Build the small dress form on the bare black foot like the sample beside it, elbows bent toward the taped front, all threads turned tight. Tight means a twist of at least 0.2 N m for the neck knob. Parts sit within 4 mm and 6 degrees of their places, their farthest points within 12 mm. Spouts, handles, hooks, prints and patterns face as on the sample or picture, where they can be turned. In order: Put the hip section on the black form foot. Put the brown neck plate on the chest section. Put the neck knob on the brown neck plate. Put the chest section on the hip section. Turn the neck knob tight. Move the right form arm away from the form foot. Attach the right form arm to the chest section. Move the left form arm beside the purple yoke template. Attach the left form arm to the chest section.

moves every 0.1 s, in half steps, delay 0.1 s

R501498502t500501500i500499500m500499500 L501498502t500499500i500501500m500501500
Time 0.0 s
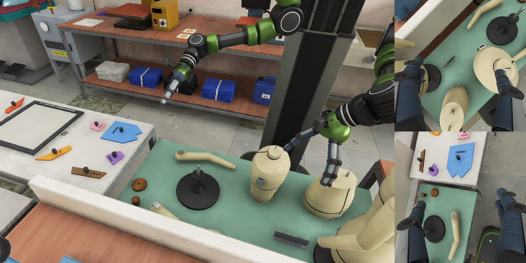C541 R469626450445580476504531595126t500425646i512574647m488574647e582561483 L573620357457586472463512592126t500575645i512426647m488426647e653563427

R490498505t500509500i500491500m500491500 L505494510t500495500i500505500m500505500
R473498513t500512500i500488500m500488500 L511488526
R449500525t500511500i500489500m500489500 L520480545t500495500i500505500m500505500
R425500537t500510499i500490499m500490499 L528472562t500496501i500503501m500503501
R410498545t500511500i500489500m500489500 L531470565t500484504i500512503m500512503
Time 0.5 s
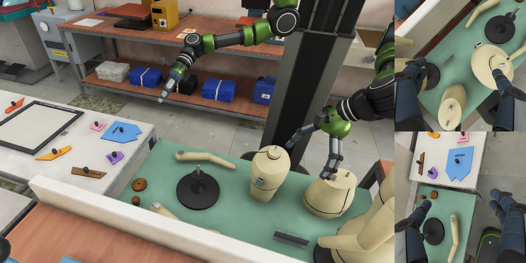C541 R464626452445580476504531595107t500437646i512561647m488561647e579562482 L575618361458586472464512592120t500569646i512432647m488432647e655564429

R403498547t500511500i500489500m500489500 L527472560t500494501i500504501m500504501
R413498544t500512500i500488500m500488500 L519480543t500487502i500510502m500510502
R428498534t500511500i500489500m500489500 Lt500506498i500495498m500495498
R452498522t500511500i500489500m500489500 Lt500508498
R476498512t500511500i500488500m500488500
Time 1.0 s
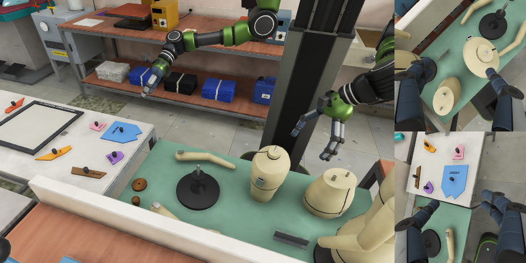C541 R446626461445580476504531595074t500454646i512545647m488545647e561564482 L579614371458586472463512592105t500560648i512438648m488438648e661564438

R492498506t500512500i500488500m500488500
Rt500508500i500493500m500493500 Lt500502499
Rt500510498i500492499m500492499
Rt500504500i500496500m500496500
Rt500511497i500491498m500491498
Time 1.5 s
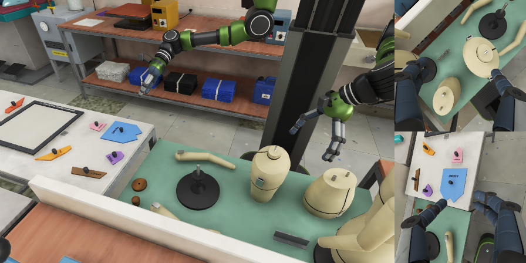C541 R444626462445580476504531595046t500468645i512532646m488532647e558564482 L579614370458586472464512592117t500568646i512434647m488434647e661564439

Rt500521494i500483496m500483496
R504498501t500499500i500500501m500500501 L503498503
Rt500493502i500505501m500505501
R504496501i500509502m500509502
hold
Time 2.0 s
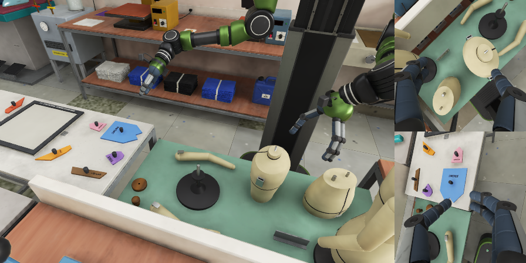C541 R444626462445580476504531595037t500473644i512527646m488527646e558564482 L579614371458586472464512592117t500568645i512434647m488434647e661564439

hold
hold
B500499500
B500494501
B501486503
B501476504
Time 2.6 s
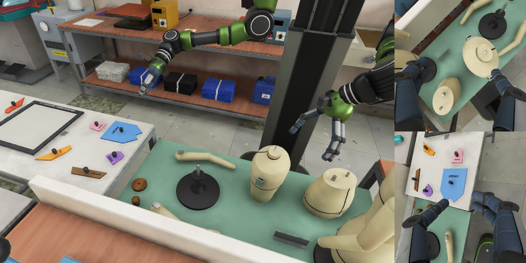C541 R444626462445580476504531595042t500470645i512529646m488529646e557564483 L579614371457586472463511592117t500568645i512434647m488434647e661564439

B502466506
B502457507
B503449509
B503444509
B504440510
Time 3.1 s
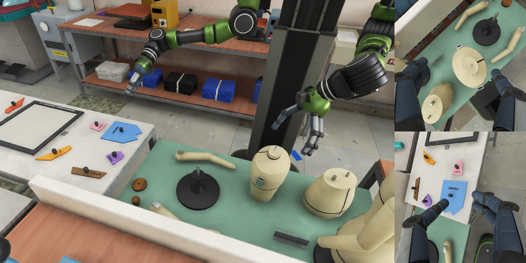C541 R427626465446580475502531595042t500470645i512529646m488529646e540564488 L564614377458586471461511592117t500568645i512434647m488434647e645564447

L502500501 B504437511
B504435512
B503436512
B503438511
B503441510
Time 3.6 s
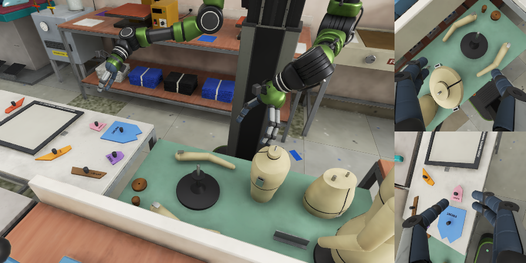C541 R397626468447580473498531595042t500470645i512529646m488529646e509564496 L538614386459586470458512590117t500568645i512434647m488434647e615564459

B503445509
B503452508
B502460507
B502469505
B501478504
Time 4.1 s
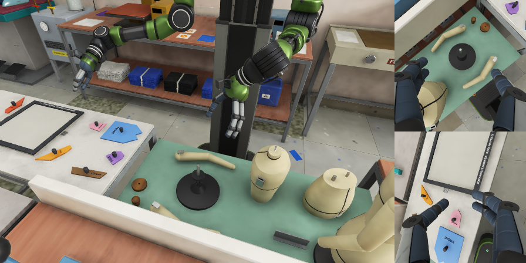C541 R371627471448580471495531595042t500470645i512529646m488529646e484564502 L515614393461586468455512588117t500568645i512434647m488434647e591564469

B501488502
hold
hold
hold
hold
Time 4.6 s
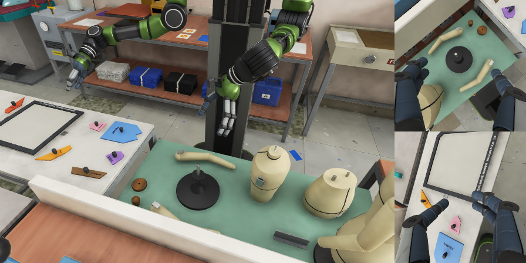C541 R367626472448580471494531595042t500470645i512529646m488529646e478564504 L511614395461586468454512588117t500568645i512434647m488434647e585564471

hold
hold
hold
hold
hold
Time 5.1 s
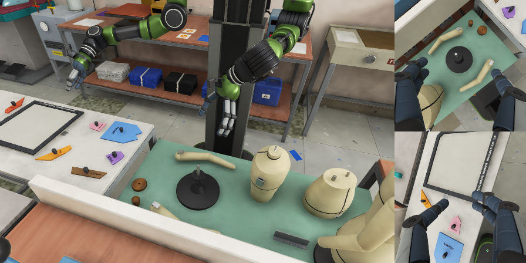C541 R366626472448580471494531595042t500470645i512529646m488529646e478564504 L510614395461586468454512588117t500568645i512434647m488434647e585564471

hold
R513496485501490504500 L515494484497498495500
R523496469504478507500 L529490463497498489500
R532496455507466512500 L552486436492496477500
R535496450508460515500 L572484416490496468500
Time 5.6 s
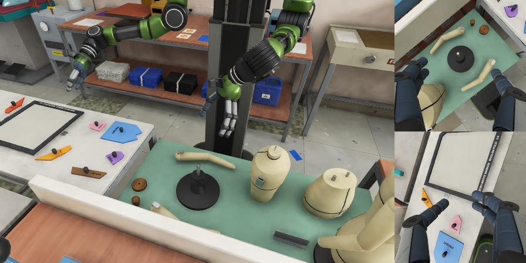C541 R368626469448579469489530595042t500470645i512529646m488529646e478564504 L512613392463587467454514588117t500568645i512434647m488434647e585564470

R536494448508456517500 L587486408486496461500
R536494448510454517500 L595488407485498456500
R535494452509452519500 L600496412487500452500
R534494455509452519500 L601502415487504451500
R530494459508454517500 L604512420489506451500
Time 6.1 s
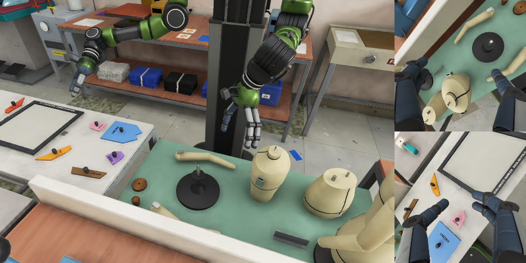C541 R375625458450576459458520589042t500470645i512529646m488529646e478564504 L529611374486590459459532585117t500568645i512434647m488434647e580564460

R529494458508454517500 L607522424491510452500
R528494460508454517500 L610534427495514453500
R528494460509452519500 L611546432499518454500
R527492462509454519500 L615554439502520455500
R527494462510454517500 L618558451508522457500
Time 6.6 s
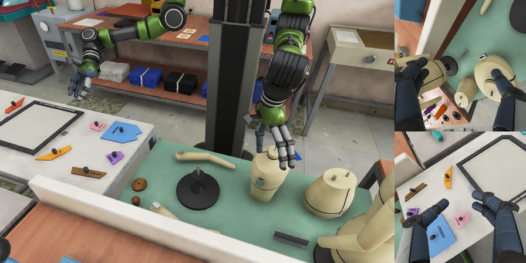C541 R380624449456573447430508570042t500470645i512529646m488529646e476564503 L551616358513588454479548585117t500568645i512434647m488434647e577562450

R527492462510454517500 L621556468514524458500
R527492462508454517500 L624550488520524460500
R527492462507454519500 L627542513523522463500
R527494464507454519500 L627534536527520464500
R525494463507452519500 L625528557530516467500
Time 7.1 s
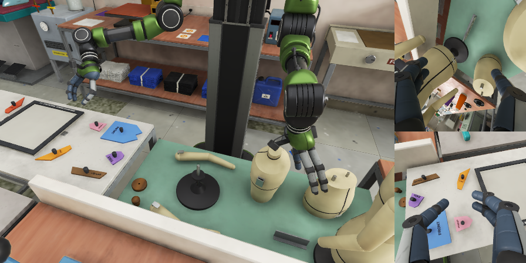C541 R386623441465571439410494544042t500470645i512529646m488529646e472564502 L576627351531586459507541591117t500568645i512434647m488434647e578560442

R525492463509452519500 L623524566534514468500
R526492462509454519500 L612526565536512469500
R526492462509454519500 L602532558536510469500
R524492461507454519500 L579540545535506473500
R526492462508454517500 L556542529529504477500
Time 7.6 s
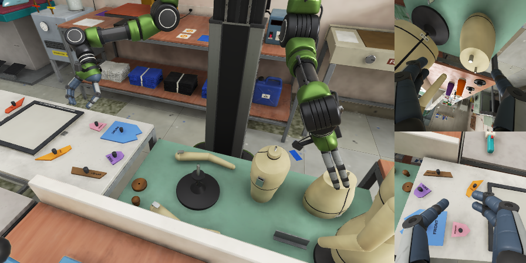C541 R391622433477571434403479512042t500470645i512529646m488529646e468563500 L601633363547585475523516596117t500568645i512434647m488434647e581561443

R526494462508454517500 L529530515519502485500
R526492462507454519500 L514516508
R526492462507452519500 L505504504
R526490462507454519500
R526490462507454519500
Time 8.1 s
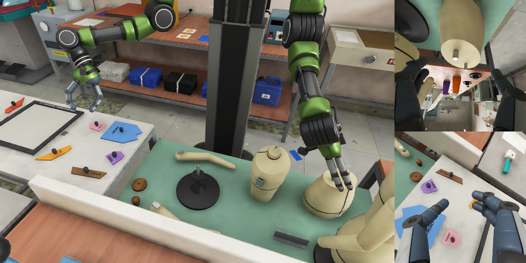C541 R397621424490573432408467478042t500470645i512529646m488529646e463562496 L609639366555582485526500597117t500568645i512434647m488434647e581559437

R526492462507454519500
R524492459507454519500
R525492457507452519500
R527490458507454519500
R526490460507454519500
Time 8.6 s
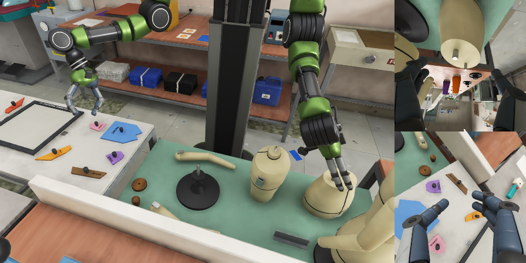C541 R402619416502576435426457448042t500470645i512529646m488529646e459561491 L609639366555582485526500597117t500568645i512434647m488434647e581559437

R528490460507454519500
R526490460507454519500
R528490460508454517500
R528488460508454517500
R527488462510452517500
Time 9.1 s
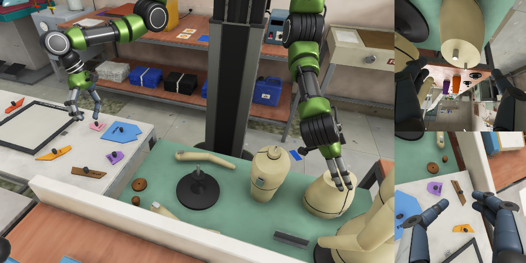C541 R407618407513580441453453426042t500470645i512529646m488529646e457559484 L609639366555582485526500597117t500568645i512434647m488434647e581559437

R527488462507452519500
R527488462507452519500
R529488463507454519500
R529486463507454519500
R529486463508454517500
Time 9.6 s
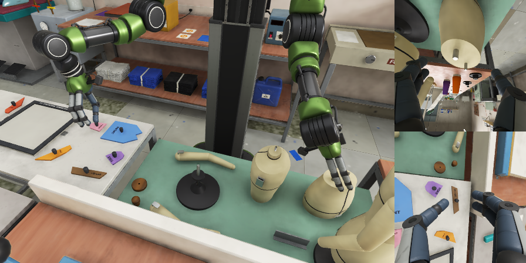C541 R413616399520585452487454412042t500470645i512529646m488529646e456557476 L609639366555582485526500597117t500568645i512434647m488434647e581559437

R529484463508454517500
R531486463510454517500
R531484463509454519500
R533484464509454519500
R535484464507454519500
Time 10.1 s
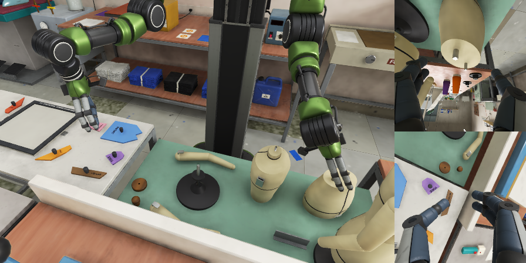C541 R419613391523591465522460411042t500470645i512529646m488529646e457554468 L609639366555582485526500597117t500568645i512434647m488434647e581559437

R535482466508454517500
R535482466508454517500
R535480464509454519500
R537482465509454519500
R539482465509454519500
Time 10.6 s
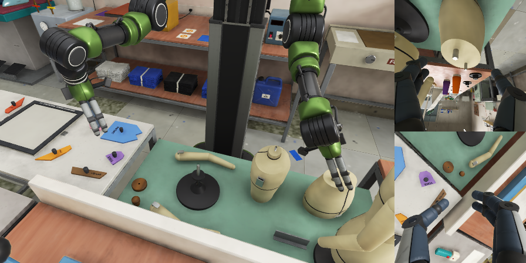C541 R426610384521595478555470422042t500470645i512529646m488529646e460552461 L609639366555582485526500597117t500568645i512434647m488434647e581559438

R540480463509454519500
R540478462509454519500
R542478462509454519500
R543476460507454519500
R547474459509454519500
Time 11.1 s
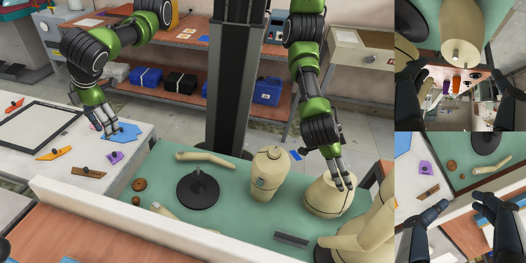C541 R434606376513599490581484443042t500470645i512529646m488529646e465549455 L609639366555582485526500597117t500568645i512434647m488434647e581559438

R549472458510454517500
R551472459508460517500
R546474463506466514500
R532482476504478509500
hold
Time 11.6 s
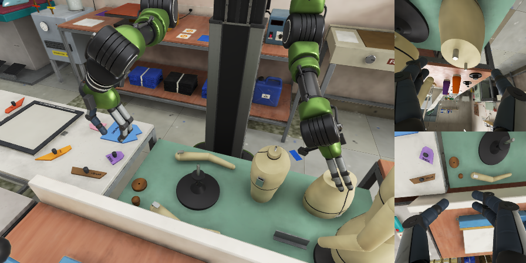C541 R443601367502600499595498470042t500470645i512529646m488529646e471546448 L609639366555582485526500597117t500568645i512434647m488434647e581559438

R504496499
hold
hold
hold
hold
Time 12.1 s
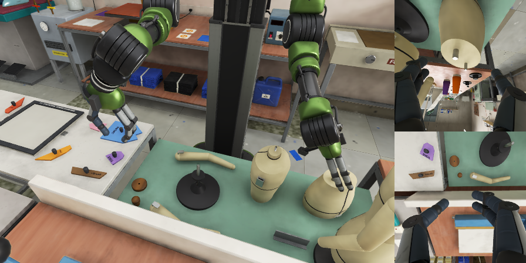C541 R445600366500600500597500475042t500470645i512529646m488529646e472545447 L609639366555582485526500597117t500568645i512434647m488434647e581559438

R499498504 L499498504
R496498505
hold
hold
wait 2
L504514501
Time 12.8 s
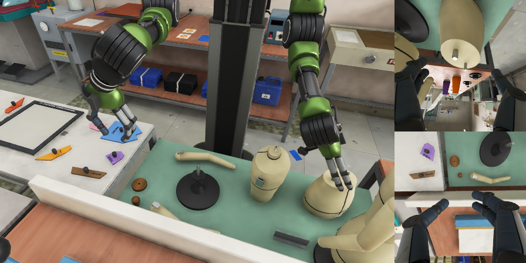C541 R445600366500600500597500475042t500470645i512529646m488529646e472545448 L609639367555582485526500597117t500568645i512434647m488434647e581559438

L508532500502500501500
L513554499
L515564498
L515564498
L513552499
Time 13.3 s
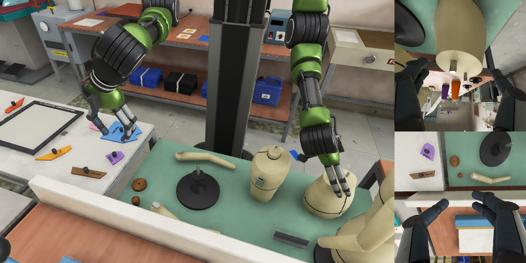C541 R445600366500600500597500475042t500470645i512529646m488529646e472545448 L611647366555582486526499597117t500568645i512434647m488434647e581557432

L508532500
hold
hold
hold
hold
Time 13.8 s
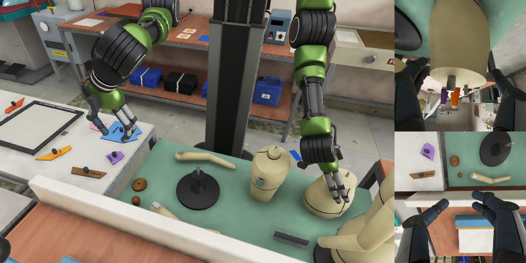C541 R445600366500600500597500475042t500470645i512529646m488529646e472545448 L612653366555582486526500597117t500568645i512434647m488434647e581554425

hold
Lt500491500i500508500m500508500
Lt500488500i500512500m500512500
Lt500488500i500511500m500511500
Lt500489500i500511500m500511500
Lt500501500i500511500m500511500
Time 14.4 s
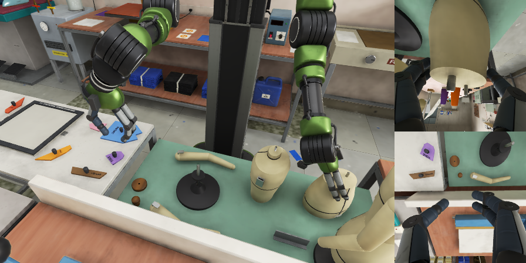C541 R445600366500600500597500475042t500470645i512529646m488529646e472545448 L612653366555582486526500597097t500558646i512443647m488443647e581554425

Lt500499500i500501500m500499500
Lt500485501i500511501m500507501
Lt500467498i500520500m500517500
Lt500458495i500530499m500527498
Li500533498
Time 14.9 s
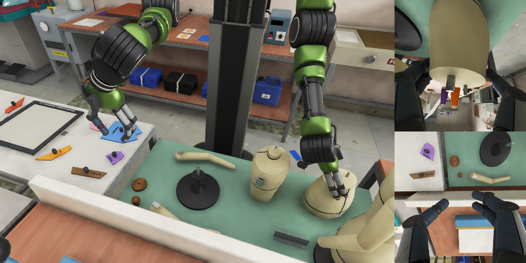C541 R445600366500600500597500475042t500470645i512529646m488529646e472545448 L612653366555582486526500597089t500554646i512444647m488451647e581554425

Lt500460493i500536497m500528496
Lt500461493
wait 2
L496484501501508498500
L490466497501518498500
L477444491501532496500
L467426484501542496500
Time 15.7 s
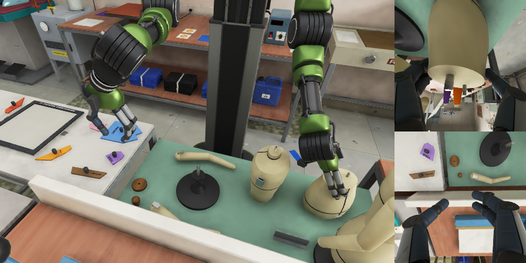C541 R445600366500600500597500475042t500470645i512529646m488529646e472545448 L612651365554582483531499595087t500552645i512444646m488451647e581555428

L455416481502548494500
L449412475500550494500
L440410468500550494500
R499500502 L436412463499550496500
L432410460499548496500
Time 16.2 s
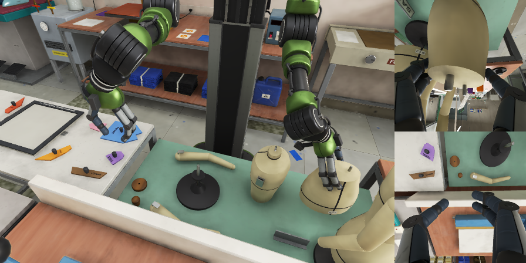C541 R445600366500600500597500475042t500470645i512529646m488529646e472545448 L602634359548581466561497579087t500552645i512444646m488451647e579561444

L430410459499548496500
L427412463499550498500
L426414466499550498500
L429420471499550498500
L429426478499550498500
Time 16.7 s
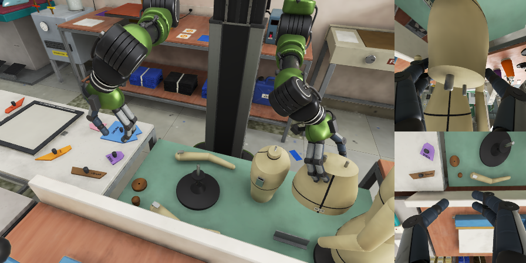C541 R445600366500600500597500475042t500470645i512529646m488529646e472545448 L587617351535580451585496553087t500552645i512444646m488451647e578562451

L432432483499550498500
L432438489499550498500
L435444496499550498500
L435450500496550499500
L436456507498550499500
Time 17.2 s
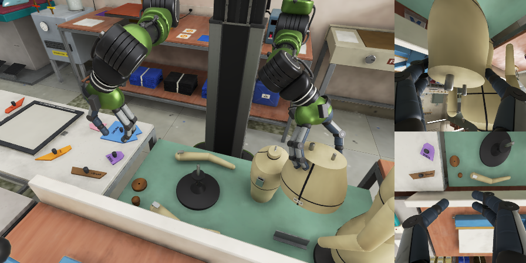C541 R445600366500600500597500475042t500470645i512529646m488529646e472545448 L572605347516579441598494520087t500552645i512444646m488451647e579563456

L436460513498550499500
L436464519498550499500
L437468524498550499500
L438472528498550499500
L437476532500550500500
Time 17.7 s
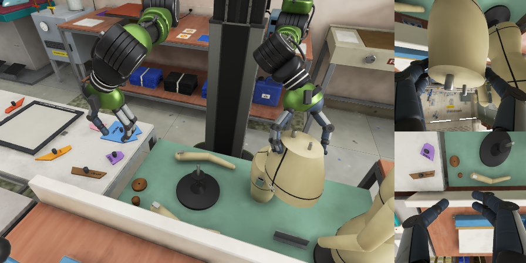C541 R445600366500600500597500475042t500470645i512529646m488529646e472545448 L559598350495579439599494484087t500552645i512444646m488451647e581564464

L436482534499550502500
L436486536499550502500
L434490535499550502500
L433494537500550500500
L431498537502550501500
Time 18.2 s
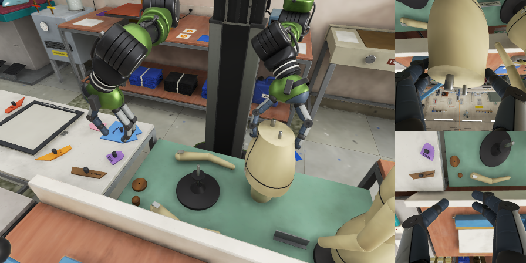C541 R445600366500600500597500475042t500470645i512529646m488529646e472545448 L545595356473579445587495451087t500552645i512444646m488451647e585564471

L431502538502550501500
L429508538502550501500
L426512539502550501500
L424520541502550501500
L421526542502550501500
